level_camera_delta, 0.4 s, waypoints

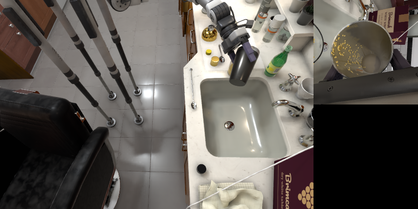R 297 545 460, 38 39 -84, 20 -92 -34, 76. Camera 1565, -8 88 47, 100 9 0

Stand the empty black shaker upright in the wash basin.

R495494460529509485490
